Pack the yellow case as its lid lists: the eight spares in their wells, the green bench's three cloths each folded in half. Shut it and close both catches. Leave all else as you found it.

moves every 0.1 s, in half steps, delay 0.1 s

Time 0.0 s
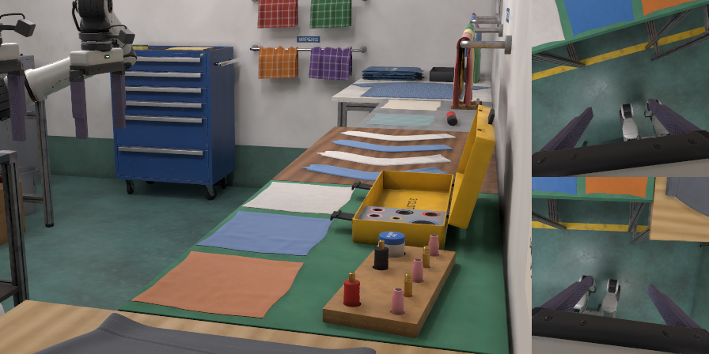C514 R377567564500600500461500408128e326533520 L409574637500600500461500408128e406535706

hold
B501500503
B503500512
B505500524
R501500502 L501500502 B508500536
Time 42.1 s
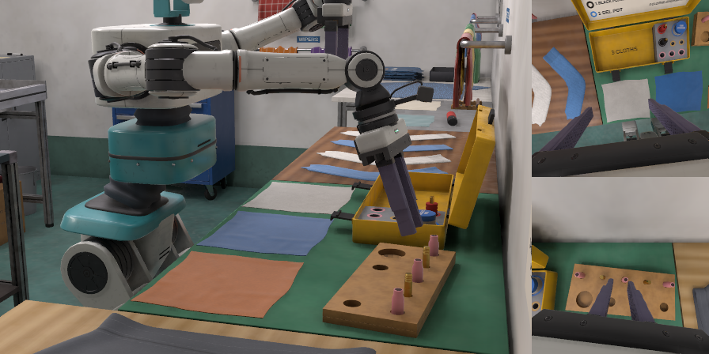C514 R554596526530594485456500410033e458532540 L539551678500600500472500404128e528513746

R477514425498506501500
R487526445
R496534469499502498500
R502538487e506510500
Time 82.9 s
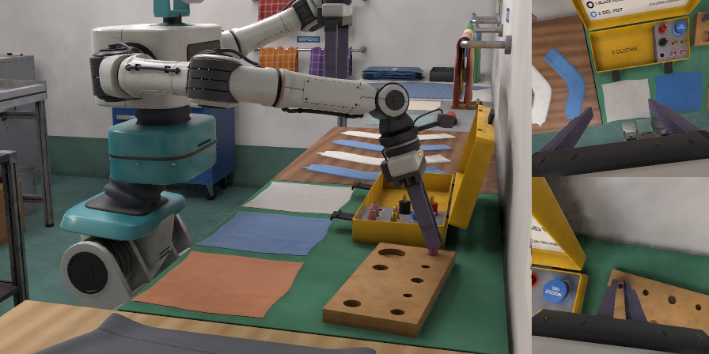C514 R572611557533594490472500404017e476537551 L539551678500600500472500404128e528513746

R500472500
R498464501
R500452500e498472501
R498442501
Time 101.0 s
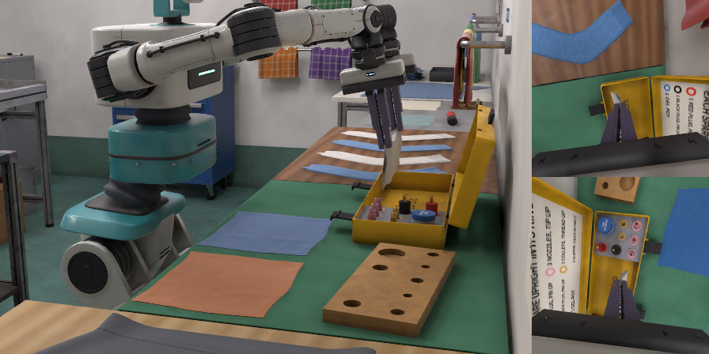C514 R565582629522598501406521528003e493520580 L580583681518597487594479472003e529523753

R549524483498500494500 L549524483499500496500
R546528486 L545528484499500496500
R545528487499500496500 L543530489499500496500
R540528488 L540528488499498496500
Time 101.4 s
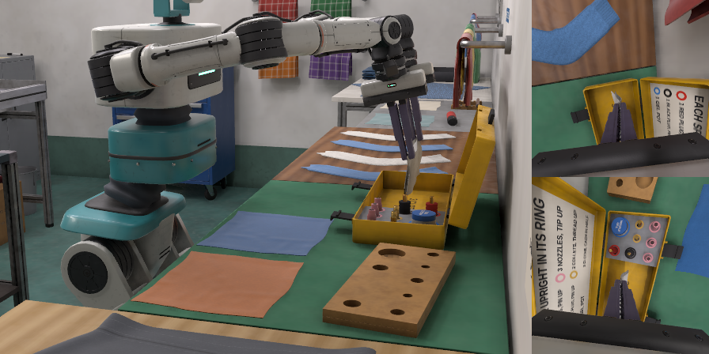C514 R575588626524597500407523527003e496525585 L591589678520597486593477472003e532526747

R536524490499500496500 L536526490499498496500
R527520492 L529520491
R520514496 L519514494
R510506496 L510504496
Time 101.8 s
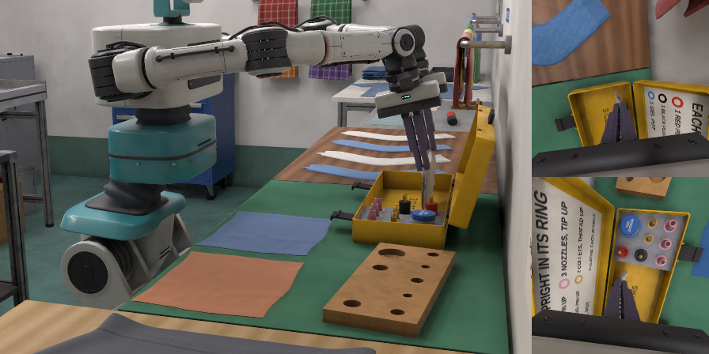C514 R582593624526597500407525527003e498528589 L597593676522597486593475473003e533529742

R503502497500500497500
hold
hold
hold
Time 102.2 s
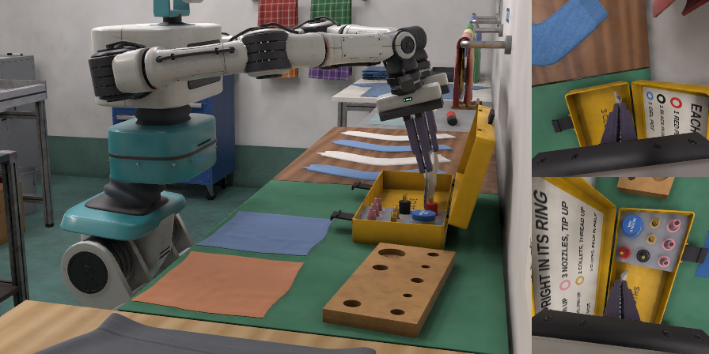C514 R582593624527596500407526527003e498529588 L597593676522597486593475473003e533529742

hold
hold
hold
hold
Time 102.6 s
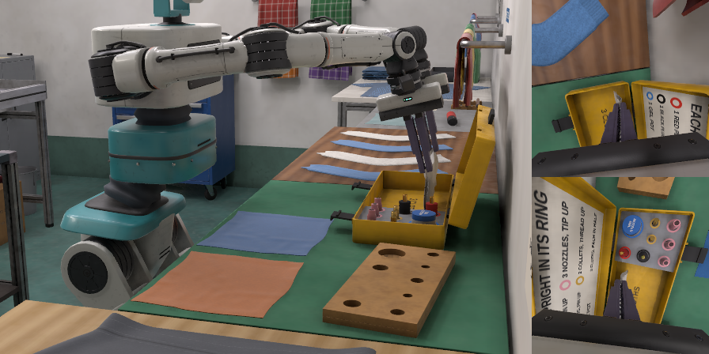C514 R582593624527596500407526527003e498529588 L597593676522597486593475473003e533529742

R504502499 L504504499
R511508498 L510508496500500497500
R516514497 L514514495
R516514497 L516516497
R506514498497500497500 L504514499499500496500
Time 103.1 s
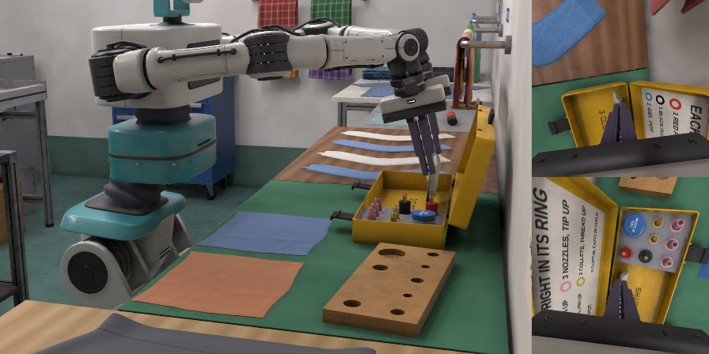C514 R584595623527596500407526527003e499530591 L600595675523596486593474473003e534530740

R491516502496500493500 L491514502498500491500
R483514505498500491500 L484514506498500491500
R480512504499500493500 L480512507498500494500
R478514506499500496500 L478514506498500494500
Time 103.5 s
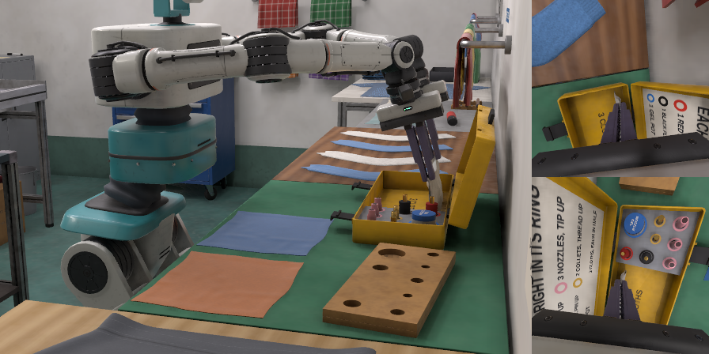C514 R583598624531595498409531527003e497530585 L598598676528595485591469473003e533531746

R478516506498500494500 L478516506498500494500
R478518506499500493500 L480518507498500494500
R478520506499500493500 L481520506498500494500e491500524
R480522507498500494500e492494485 L480522504498500494500
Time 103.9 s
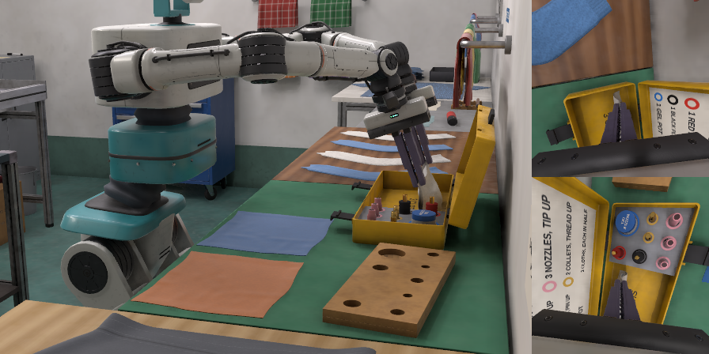C514 R578602625536593497410536527003e495530580 L593602677532593483590464474003e531532752

R481522506498500494500 L481520506499500493500
R481520506498500494500 L480522507499502493500
R480520504498500494500 L481522506498500494500
R481520506499500493500 L481522506498500494500
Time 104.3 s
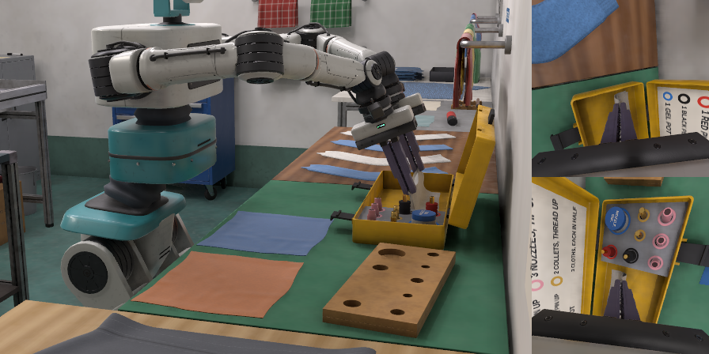C514 R574607626540591495412540526003e494530577 L589607678537591482587459473003e529534756

R481520506499500493500 L481520506499500493500
R483520505498500494500 L481518506499500493500
R483518505499500496500 L484518506498500494500
R484516506499500496500 L486518505498500494500
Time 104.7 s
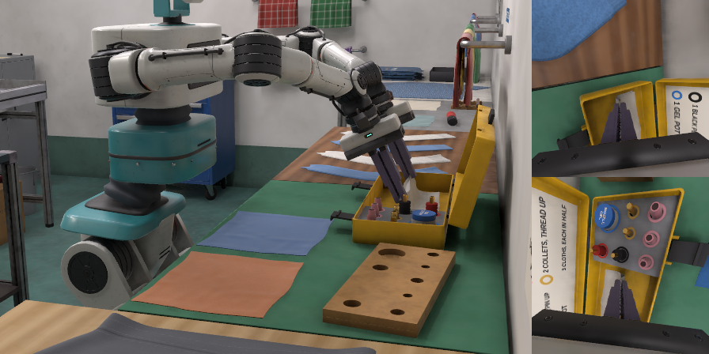C514 R570611628545589494414545525003e493531576 L585611680541589481585455474003e527536760

R486516505499500496500 L486516505499500496500
R486516505499500496500 L486514505499500496500
R487514503498500494500 L487514503499500496500
R489512502 L491512502499500496500
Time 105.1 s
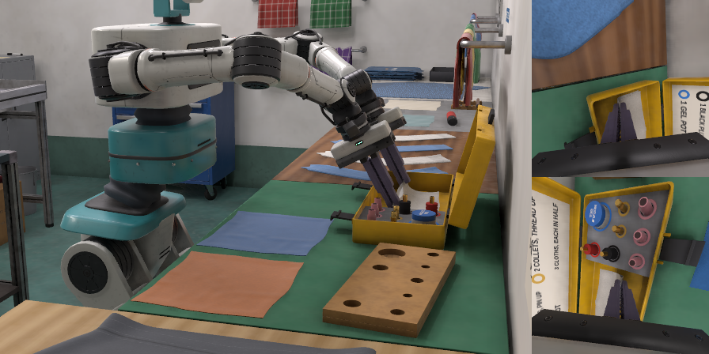C514 R566614629548587493416548525003e493532575 L582615680545587480584451475003e526538763

R493508501 L493508501
L496504501499500498500
hold
R500500500499500498500
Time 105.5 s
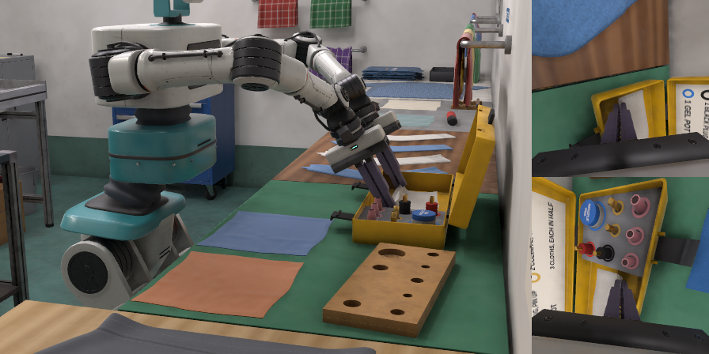C514 R565616629549587493416549525003e493532575 L580616681546586479583450475003e525538764

hold
hold
R500500500500500500514 L500500500500500500514
R500500500502500499510 L500500500500500500510
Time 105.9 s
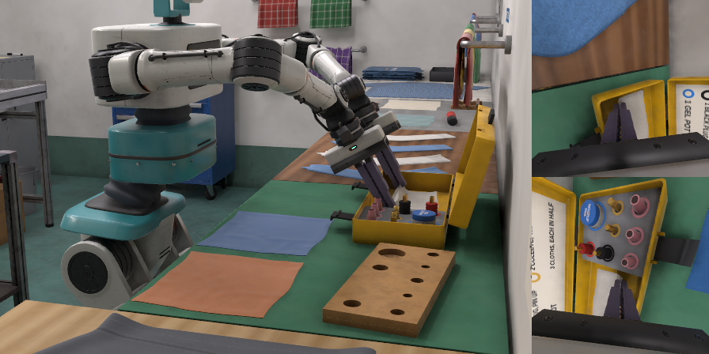C514 R565616629549587492417550524003e493532575 L580616681546586479583450475003e525538764

hold
R500500500500500500500
hold
hold
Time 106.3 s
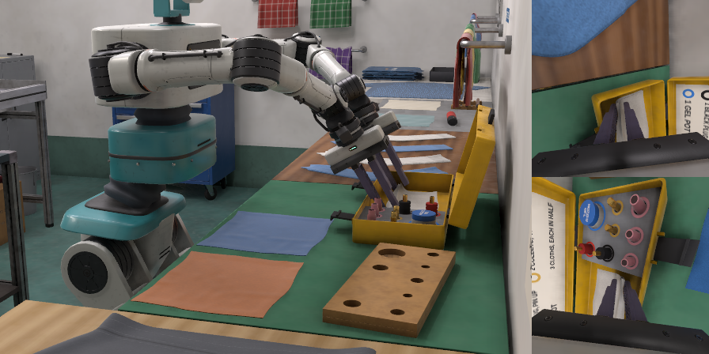C514 R565616629550587493417550525013e493532575 L580616681546586479583450475017e525538764

hold
hold
hold
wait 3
R497498500 L497496500
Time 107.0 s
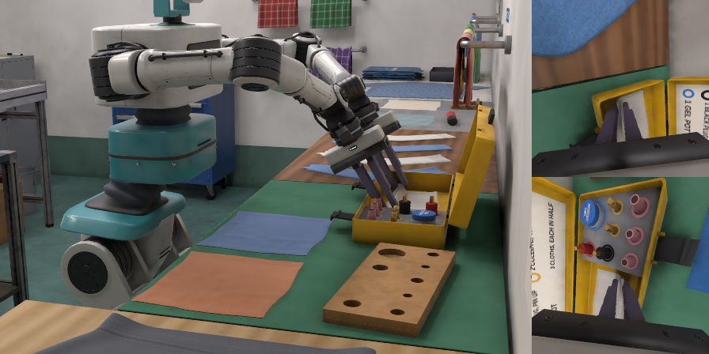C514 R565616629550586493417550525013e493532575 L580616681546586479583450475013e525538764

R494494502 L496492501
R491490502 L491490502
R487490503 L487488503
R487488503 L487486503
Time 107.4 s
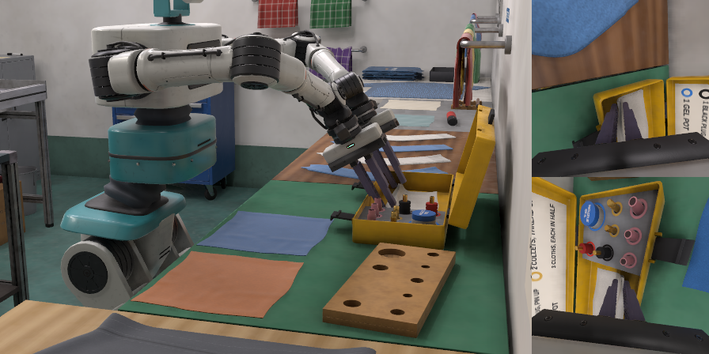C514 R563614629550586493417550525013e493531574 L578614681546586479583450475013e525538765

R486486505 L486484505
R486484505 L486484505
R484480503 L484480503501500502500
R484470503501500507500 L486470502502500506500
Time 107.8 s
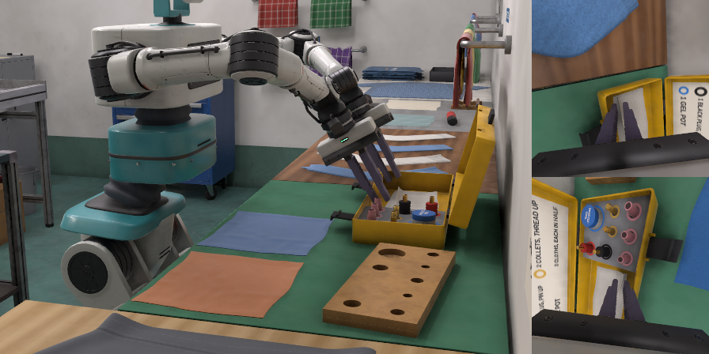C514 R560610630550586493417550525013e492529573 L575610682546586479583450475013e523536767

R486460502502500511500 L486460502504500510500
R489454499503500513500 L489456502505500514500
R489458499505500514500 L489456499505500514500e504470489
R492464499503500513500 L490464498505500512500e504472489
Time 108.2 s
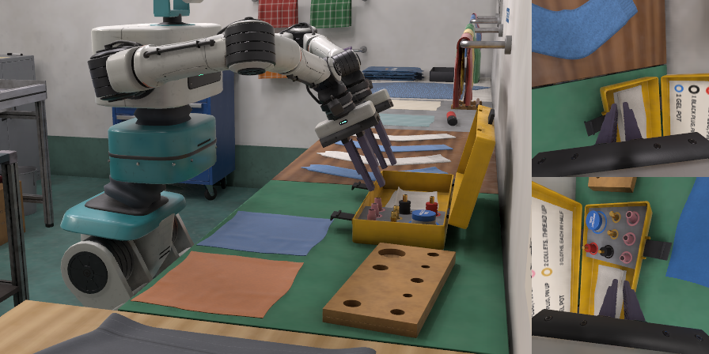C514 R557601630542591495413541526013e490524572 L572601682538591482587459474013e524531766

R493476501502500509500 L493476498502500509500
R497488500501500504500 L497488500
hold
hold
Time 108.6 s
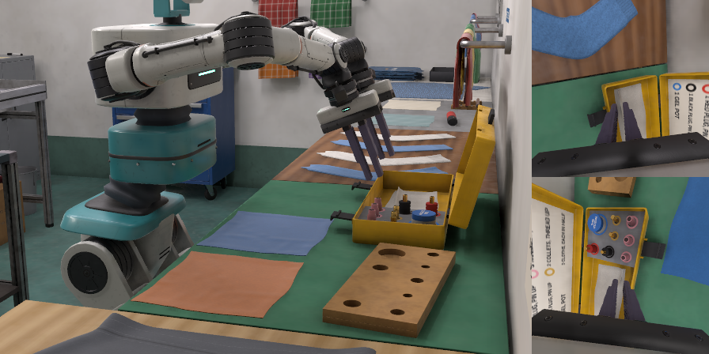C514 R556598631538593496411537526013e490523572 L571598682534592483589462474013e524529765

hold
R482498495501500504517 L482498495501500504517
R461496486502500509500 L463496488502500509500
R443492478504500510500e475488466 L443492478505500512500
R429494474505500514500e469488458 L429492474505500514500
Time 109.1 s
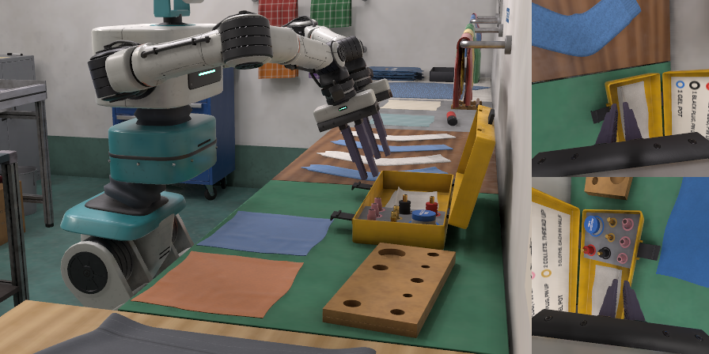C514 R551597629534594497410533527019e487521567 L566597680530594484590466473024e525527763

R424496465503500516500e463494452 L424496465506500516500
R422500457503500516500e455498446 L423500458506500516500
R423506445505502514500e447502443 L424506447503500513500
R422510438503502513500 L425510438502500511500
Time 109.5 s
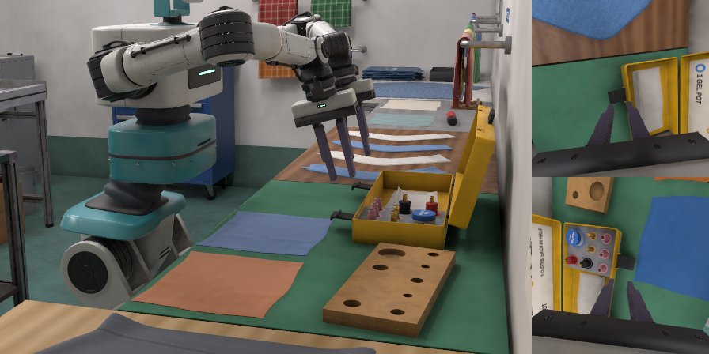C514 R534596620524597500407523528030e477521555 L549596672520597488593478472030e529525753

R423514434502500511500 L425514433503502513500
R425514433503500513500 L426514431503502513500
R425514433503502513500 L428514433502500511500
R423514434502502511500 L426514434502500511500e512496420
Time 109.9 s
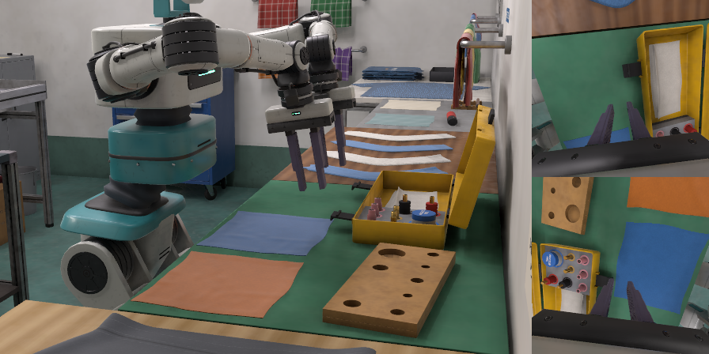C514 R517599606516599503405514529030e460524542 L533599657511599490595487471030e534525736

R423514434502502511500 L426514434502502511500
R425514433503502513500 L425514433502502511500
R425518433502500514500 L428516433502502511500
R429522437501500513500 L432520437502502511500
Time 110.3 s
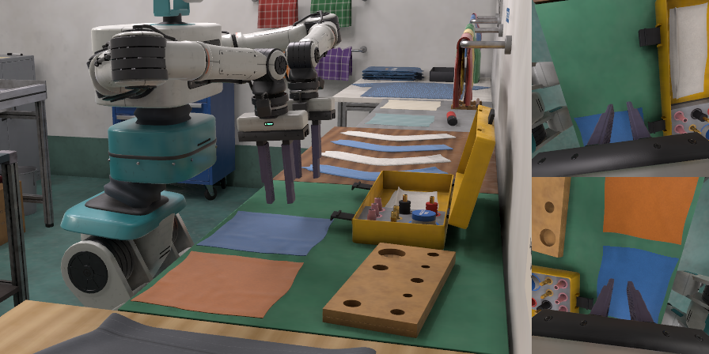C514 R500602591508600506405506530030e440529534 L517602643502600493595495470030e535526717

R448532456502502509500 L449532454
R469542474 L471542473500500503500
R488546489500500503500 L488546489
R497544497e506504500 L497544497
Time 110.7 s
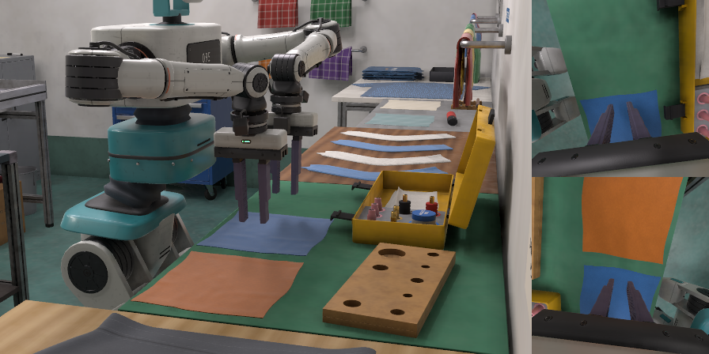C514 R490610583503600507405500531030e430535532 L507610634498600494595500470030e534531708

R502534499 L501534502
R503522500 L501522502
R500512500 L500512500
hold
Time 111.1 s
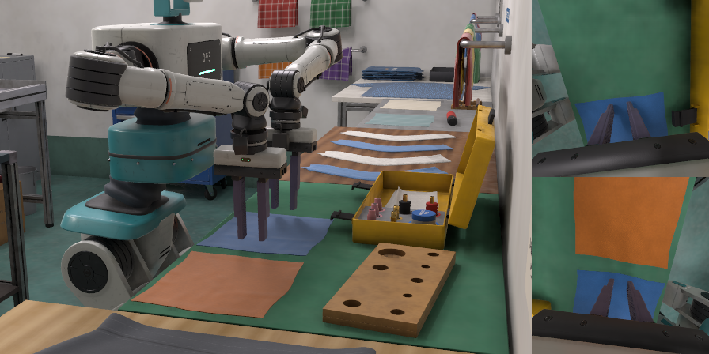C514 R491617583502600507405500530030e432535532 L507617634498600494595500470030e534534707

hold
hold
R501504502 L500504500
R501508502 L500508500
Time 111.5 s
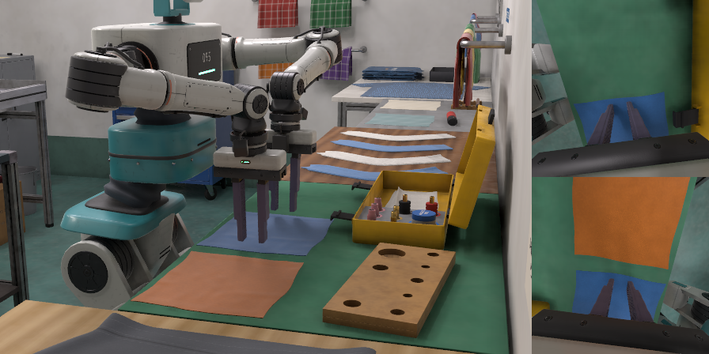C514 R491617583502600507405500531030e432535532 L507617634498600494595500470030e534534707

R500512500 L500512500
R500514500 L500514500
R500514500 L500512500
R498510501 L500510500
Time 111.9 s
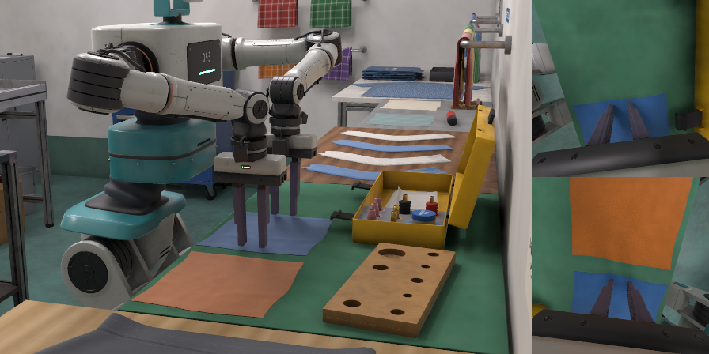C514 R491620583502600507405500531030e433536532 L507620634498600494595500470030e534535707

R500506500 L500508500
R500504500
hold
hold
R500502500500500500497 L500502500498500501497
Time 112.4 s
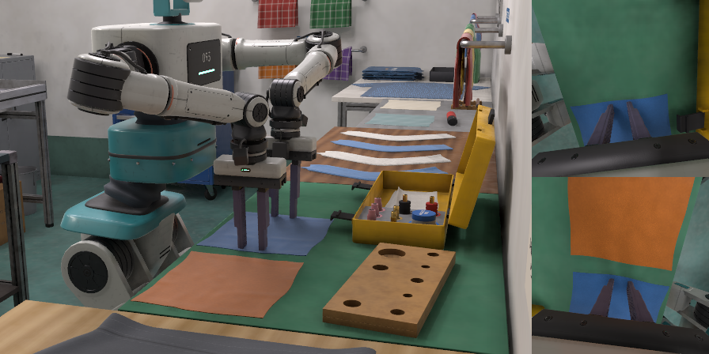C514 R491621583502600507405500531030e433536532 L507621634498600494595500470030e534536707

hold
hold
L500502500500500500497
hold
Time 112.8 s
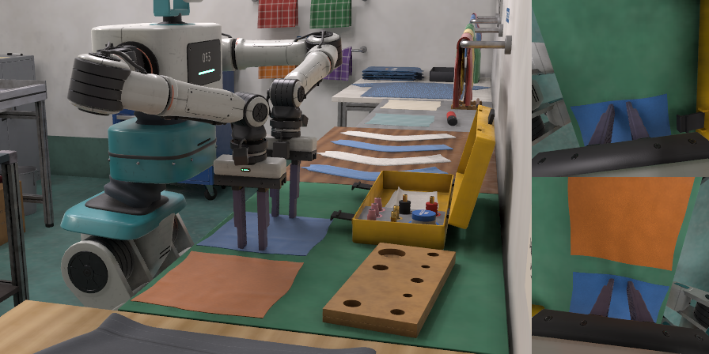C514 R491621583502600507405500531027e433536532 L507621634498600493595500470025e534536707

R500502500500500500497 L500502500500500500497
hold
R500502500500500500497 L500502500500500500497
hold
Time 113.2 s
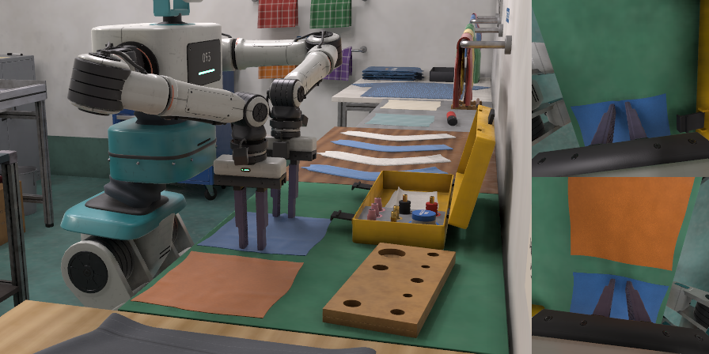C514 R491621583502600506405500531022e433536532 L507621634498600493595500470020e534536707

R500502500500500500497 L500502500500500500497
hold
R500502500500500500497 L500502500500500500497
hold
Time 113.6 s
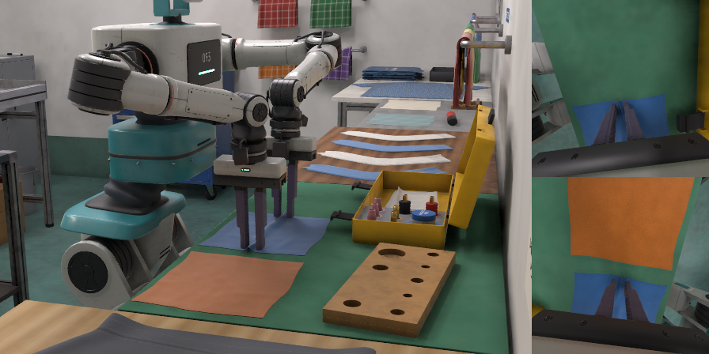C514 R491621583502600506405500531017e433536532 L507621634498600493595500470015e534536707

R500502500500500500497 L500502500500500500497
hold
R500502500500500500497 L500502500500500500497
hold
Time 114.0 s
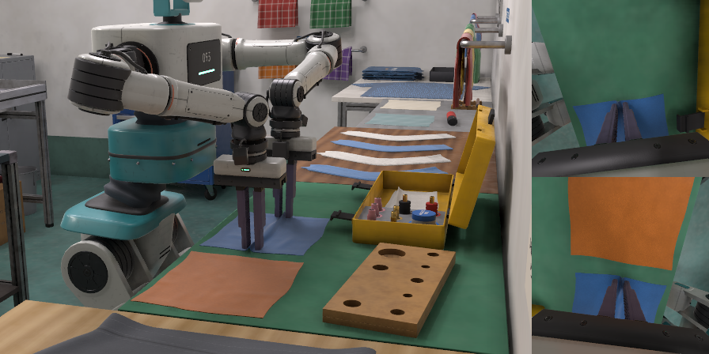C514 R491621583502600506405500531012e433536532 L507621634498600493595500470009e534536707

R500502500500500500497 L500502500500500500497
hold
R500502500500500500497 L503502500500500500497
hold
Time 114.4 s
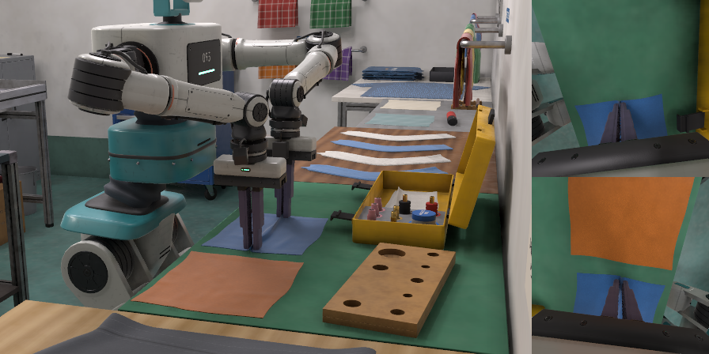C514 R491621583503600506405500531003e433536532 L507621634498600493595500470002e534536707

hold
hold
hold
L500502500500500500508
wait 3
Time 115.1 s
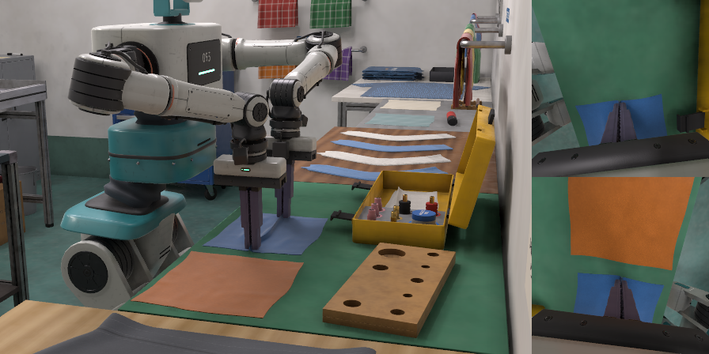C514 R491621583503600506405501531003e433536532 L507621634498600493595500470003e534536707

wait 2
R500490500500498500497 L503490500500500500492
R500476500 L503476500
R500460500 L500460500
R499450498 L498450501
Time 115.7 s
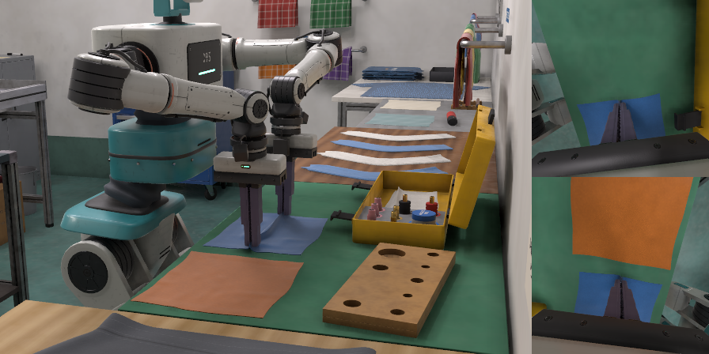C514 R491617583503600506405501530002e432535532 L507617634498600493595500470003e534533708

R499446498501500502500 L500446500502502499500
R500446500 L500446500
R501446502 L501446502
R503448503 L504446505e495468507
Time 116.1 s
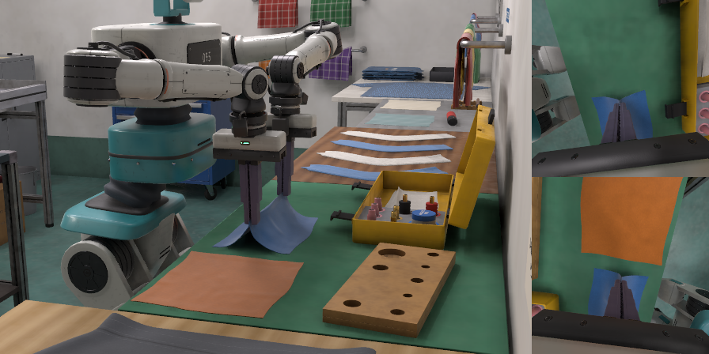C514 R491605583502600507405500530002e430532532 L507605634498600493595500469002e534527709

R506450510e512476505 L506448510e496468514
R512450519 L512450519e498472525
R525454537 L523456538
R536460553499500498500 L535460555502500499500
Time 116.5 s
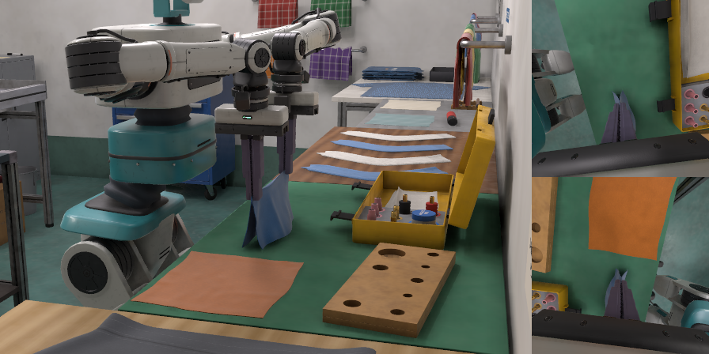C514 R493594586502600507405500530002e436526533 L509594637498600493595499469002e533521715

R541470565 L543468564500498497500
R544474568500500497500 L544474568500498497500
R545478570502500496500 L545478570500500497500
R545480570e570468540 L545478570500500497500
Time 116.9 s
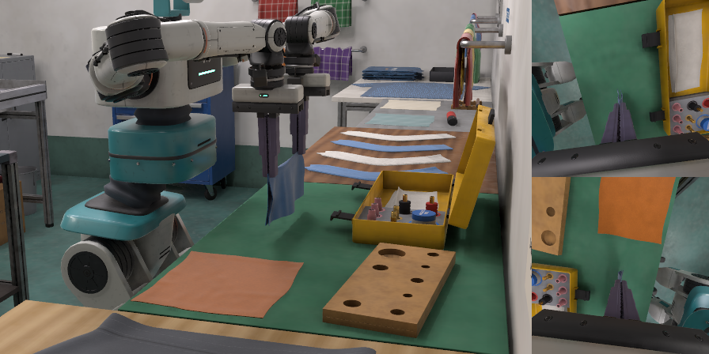C514 R502587600503600506405502530002e453519540 L518587651500600492595498470002e533520733

R545478570499498496500 L544478571500500497500
R544476571 L544478571
R545478570500500497500 L545480570500500497500
R545480567502500496500 L547480568502498496500
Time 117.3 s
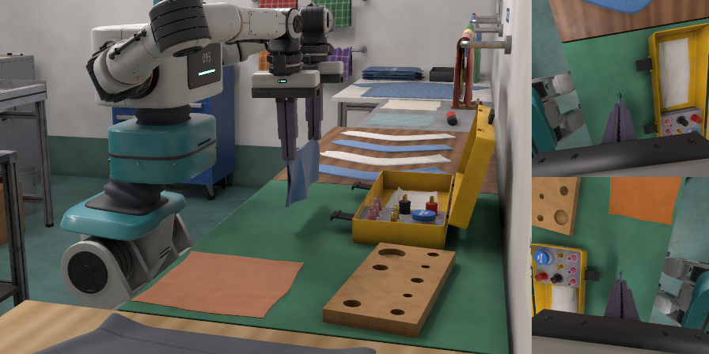C514 R512582616505600505404504529002e469513551 L528582667502600491595496469002e529521750

R553480563500500494500 L553480563502498496500e477498555
R560482556499500496500 L560480556
R570486543499498493500 L570486543500500494500
R576490529498498491500e532492546 L576492529498500491500
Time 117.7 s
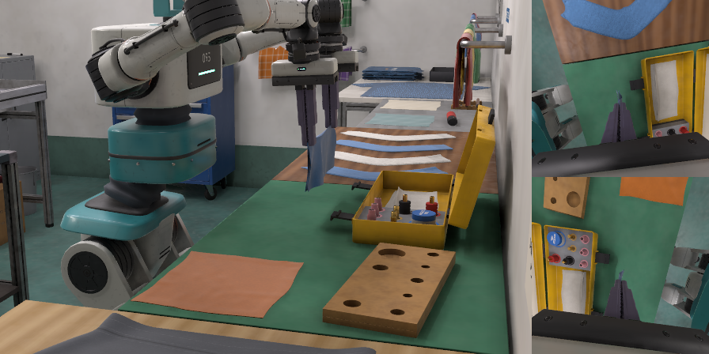C514 R524578629508600504405506529002e480510564 L540578680504600491595494470002e525521760

R581494514499500490500e527496540 L578494514498498491500
R583498504498500489500 L581498504498498489500
R584502496498498489500 L581500495498500489500
R584502490496498490500 L581502492496500490500
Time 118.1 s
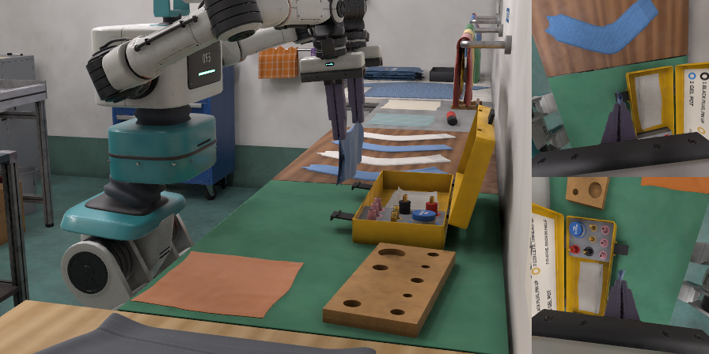C514 R542577632514599503405513529002e486511572 L558577683511599490595487471002e526523759

R583502488496500490500 L581502490496498490500
R583504488498500489500 L580504488498498489500
R577510488499500490500 L576506486499500490500e510500475
R572514488498500491500 L570512486498500491500e510502475
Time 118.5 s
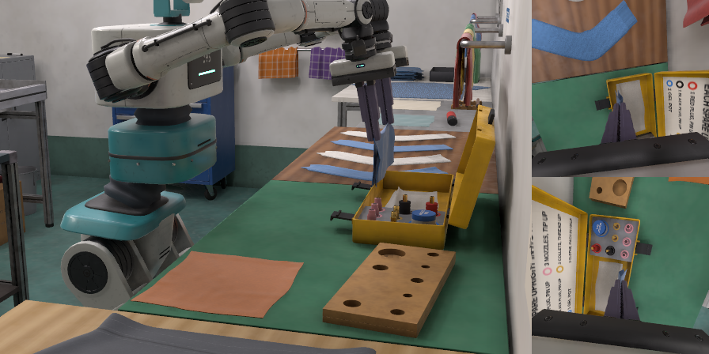C514 R560578630521598501406519528002e491514579 L575578681517598488594480472002e529524753

R560518487 L560518487498500494500e512508474
R552522486498500494500 L550522488498500494500e511512477
R548526485 L546524486e510512475
R545526487499498496500 L545526487499500496500
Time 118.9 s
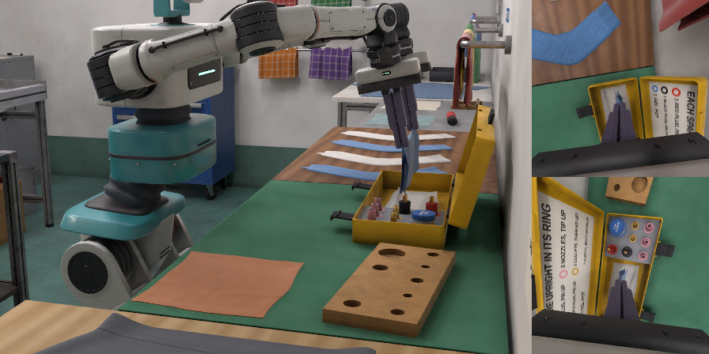C514 R572582627524597500407523528002e495519585 L588582678520597487593477472002e532526747

R542526487 L542526487
R538524488499500496500 L538524488
R529520491 L529518491500500497500
R522512494 L522512494
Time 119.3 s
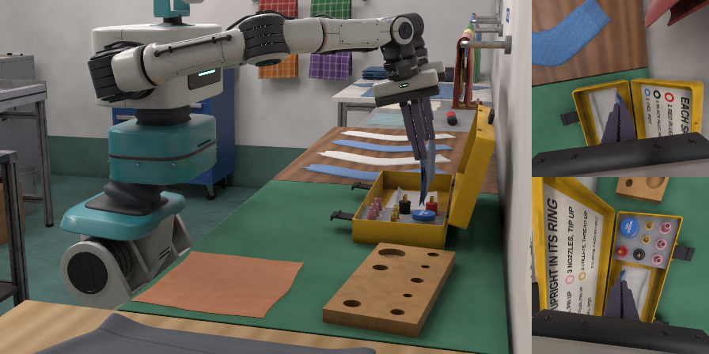C514 R581588624526597500407525527002e497524590 L597587675521597487593476472002e534529741

R511506498 L510506496
L503502500499500498500
hold
hold
